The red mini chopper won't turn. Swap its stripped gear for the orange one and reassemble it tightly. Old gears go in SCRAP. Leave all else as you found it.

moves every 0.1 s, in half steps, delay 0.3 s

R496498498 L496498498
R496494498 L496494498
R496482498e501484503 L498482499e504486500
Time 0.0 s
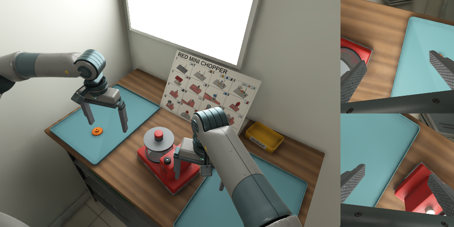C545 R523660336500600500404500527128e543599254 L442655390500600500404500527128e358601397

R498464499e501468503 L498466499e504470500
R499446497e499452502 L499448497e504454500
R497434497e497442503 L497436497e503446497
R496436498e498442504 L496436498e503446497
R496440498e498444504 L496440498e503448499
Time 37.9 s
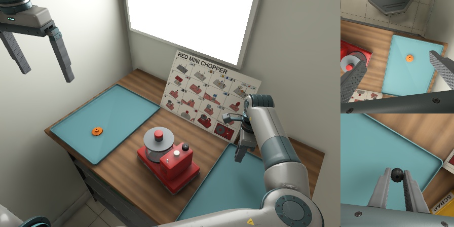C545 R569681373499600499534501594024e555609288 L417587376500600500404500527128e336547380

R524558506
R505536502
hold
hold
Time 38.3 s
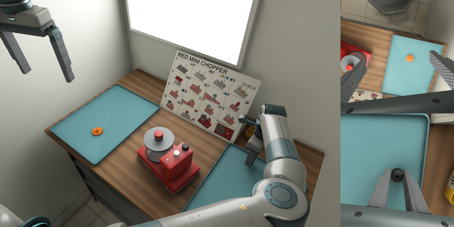C545 R582694375499600500570501572024e554612295 L417587376500600500404500527128e336547380

hold
hold
R496500498500500500511
hold
R496494498
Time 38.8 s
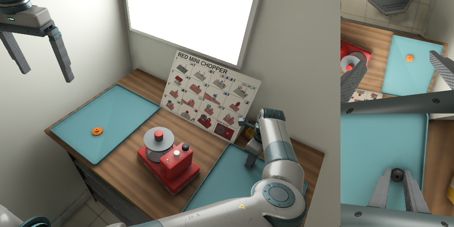C545 R583697375500600500571500570024e554614296 L417587375500600500404500527128e336547380

R498470499
R494444499500504500500
R475424498500530500500
R451416498500558500500
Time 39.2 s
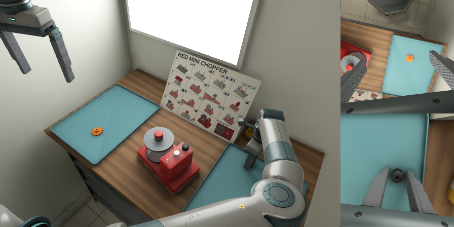C545 R582698376500600500571500570035e554614296 L417587376500600500404500527128e336547380

R427424496500586500500
R415434495500602500500e500472485
R408446494499610502500e499472488
R406452495499614502500
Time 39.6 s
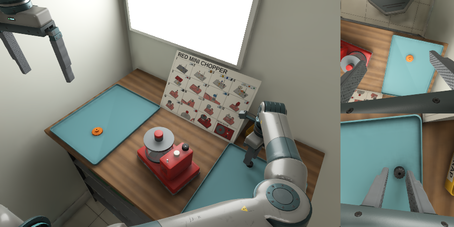C545 R579688376500600501580500560035e554611294 L417587376500600500404500527128e336547380

R407456493499614502500
R405456493499614502500
R406456495499614502500
R406458495499616502500e493472510
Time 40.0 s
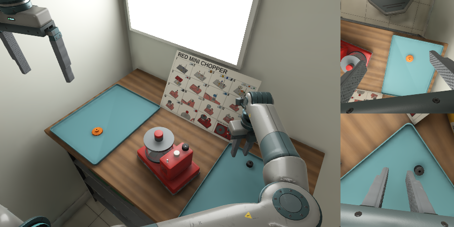C545 R565678375500600501600500504035e554606290 L417587376500600500404500527128e336547380

R406458495499616502500
R406458495499614502500
R405456493499614502500
R405456493497616501500e488466521
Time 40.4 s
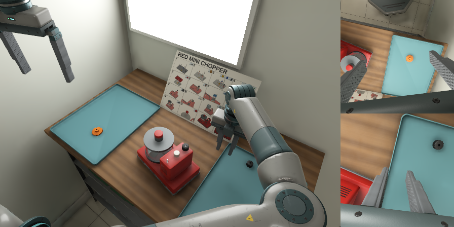C545 R550671375500600501581500442035e554603289 L417587376500600500404500527128e336547380

R404456494497618501500e485460524
R404456494497616501500e484458526
R408460494500612500500e482460525
R417466494500602500500
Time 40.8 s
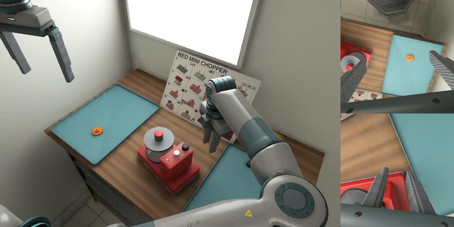C545 R535664374500600500529500404035e553598290 L417587376500600500404500527128e336547380

R434482495500580500500
R455492498499554502500
R475498498499528502500
R488500497499512502500
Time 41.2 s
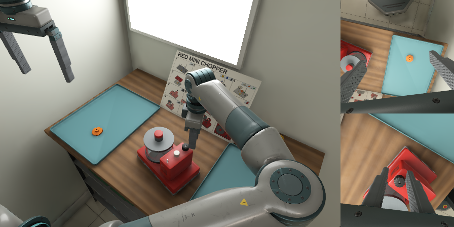C545 R521659374500600500472500404035e550591294 L417587376500600500404500527128e337547380

hold
R496498498
hold
R498498499
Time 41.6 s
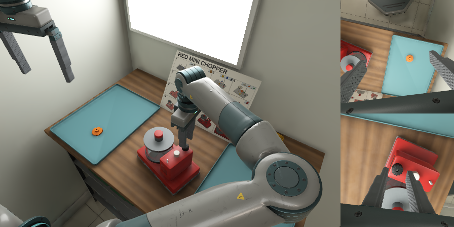C545 R514657373500600500444500417035e549589296 L417587376500600500404500527128e337547380

R498512499
R501532498
R501544498
R499542497
R498528499
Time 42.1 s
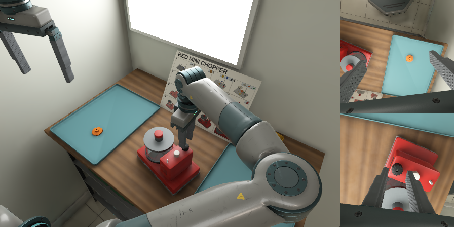C545 R514659373500600500444500417035e549590296 L417587376500600500404500527128e337547380

hold
hold
hold
hold
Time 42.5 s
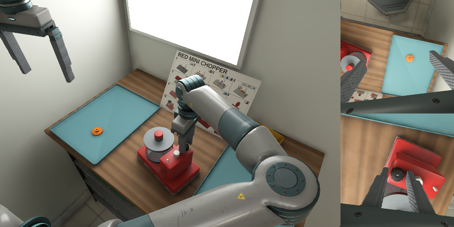C545 R515665373500600500444499417035e550593296 L417587376500600500404500527128e337547380

R499498497501500498479
hold
hold
hold
R498498499500484500500
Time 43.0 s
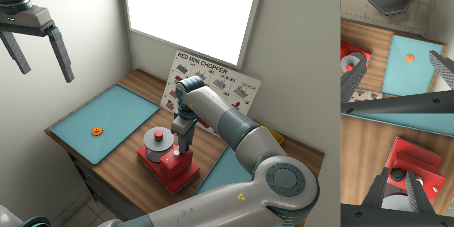C545 R514666373500600500444500417024e550593296 L417587376500600500404500527128e337547380

R498498499500440500500e500502504
R498498499500396500500
R498498499500368500500
R498498499500358500500e503510503
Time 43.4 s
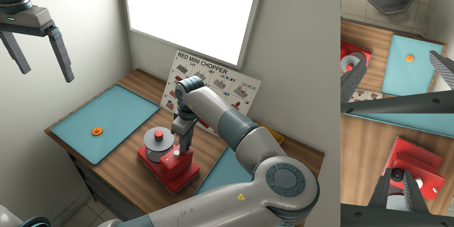C545 R514666373500600500447500415024e550593296 L417587376500600500404500527128e337547380

R498498499500356500500
R498498499500354500500
R498498499500354500500e501508503
R498498499500354500500
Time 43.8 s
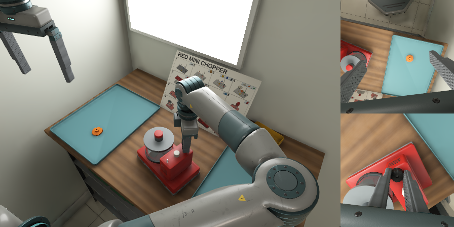C545 R514666373500600500517500402024e550595296 L417587376500600500404500527128e337547380

R498498499500356500500
R498498499500356500500
R498498499500356500500e503512503
R498498499500354500500
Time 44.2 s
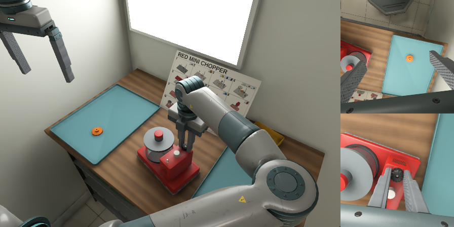C545 R514665373500600500579500439024e551596297 L417587376500600500404500527128e337547380

R498498499500354500500
R498498499500354500500e501508503
R498496499500354500500
R498496499500354500500
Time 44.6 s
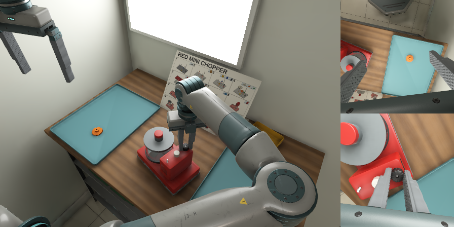C545 R514665373500600500596500527024e551598297 L417587375500600500404500527128e337547380

R498496499500354500500e501506503
R498496499500356500500
R498496499500356500500
R498496499500356500500
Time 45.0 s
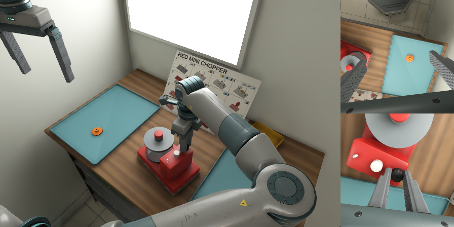C545 R514665373500600500544500590024e552600297 L417587376500600500404500527128e337547380

R498496499500354500500e500508504
R498496499500354500500
R498496499500354500500
R498496499500354500500e499506506
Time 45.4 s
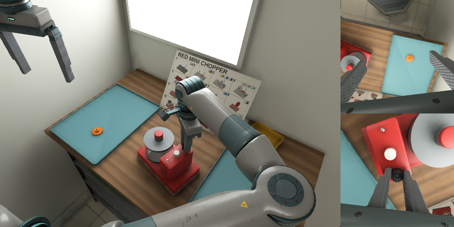C545 R514665373500600500463500593024e552602297 L417587376500600500404500527128e337547380

R498496499500354500500
R498496499500372500500
R498496499500416500500
R498496499500458500510
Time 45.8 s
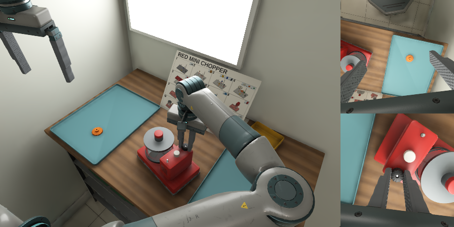C545 R514665373500600500410500544024e552603297 L417587376500600500404500527128e337547380

R498496499500486500509
hold
hold
R496498498500518500500
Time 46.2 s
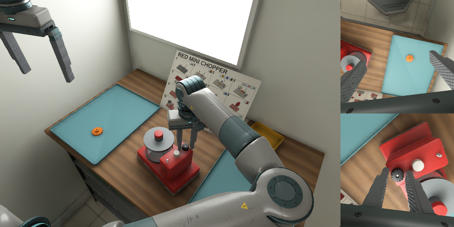C545 R515665373500600500401500488034e552604297 L417587376500600500404500527128e337547380

R496498498500560500500e499494502
R496498498500602500500
R496498498500630500500
R497498497500642500500e497490501
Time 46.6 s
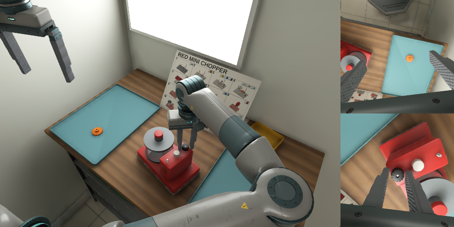C545 R515665373500600500400500492033e552604297 L417587376500600500404500527128e337547380

R499498497500644500500
R498498499500646500500
R496498498500646500500e497488503
R496498498500646500500
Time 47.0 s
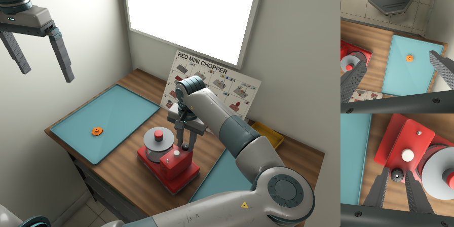C545 R515665373500600500420500560033e552603297 L417587376500600500404500527128e336547380

R496498498500644500500
R497498497500644500500e497490503
R498498499500646500500
R498496499500646500500
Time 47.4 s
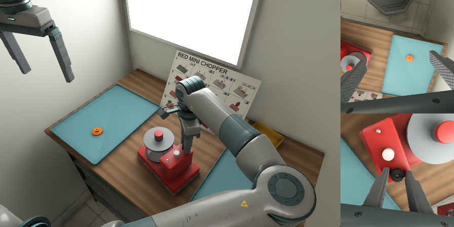C545 R514665373500600500491500600033e552601297 L417587376500600500404500527128e336547380

R498498499500646500500e497490503
R496498498500644500500
R497498497500644500500
R497498497500646500500e497488501
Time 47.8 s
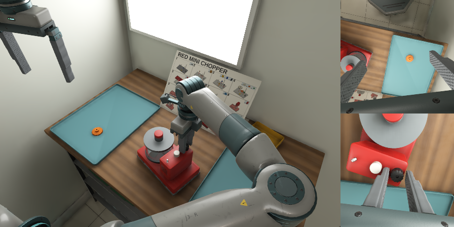C545 R515665373500600500568500573033e552600297 L417587376500600500404500527128e337547380

R499498497500646500500
R498496499500628500500
R498498499500584500500
R498498499500542500500
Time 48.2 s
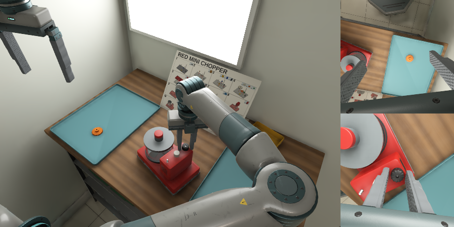C545 R514666373500600500600500498033e551598296 L417587376500600500404500527128e337547380

hold
R496498498501504498481
hold
hold
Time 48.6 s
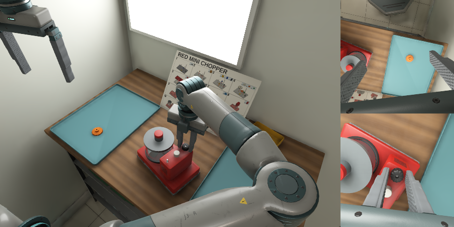C545 R515666373499600500589501454033e551597296 L417587376500600500404500527128e336547380

hold
R497496497500482500500
R497496497500440500500e498500504
R497496497500396500500
R497496497500368500500
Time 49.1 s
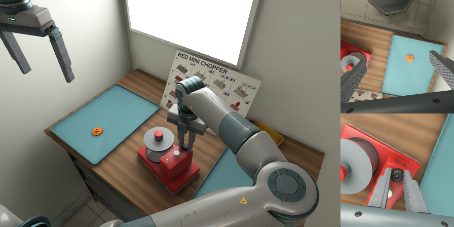C545 R515666373500600501588500452024e551597296 L417587376500600500404500527128e336547380

R497496497500358500500e501512507
R497496497500356500500
R499496497500356500500e499506506
R499496497501354498500
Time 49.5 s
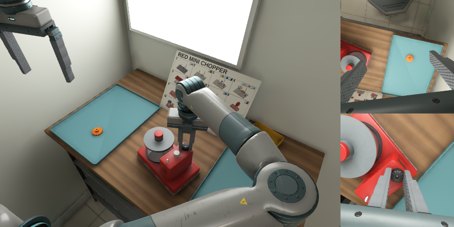C545 R514666373500600501600500497024e551598296 L417587376500600500404500527128e336547380

R499496497501354498500
R499496497501354498500e500506504
R499496497501356498500
R498496499501354498500
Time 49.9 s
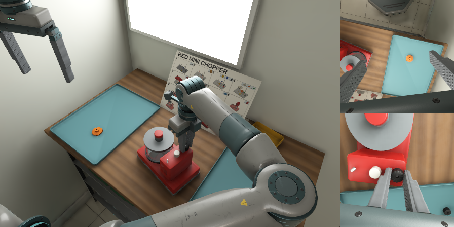C545 R514666373500600500570500572024e552600296 L417587376500600500404500527128e336547380

R498496499501354498500
R498496499500354500500e500506504
R498496499500356500500
R498496499500356500500
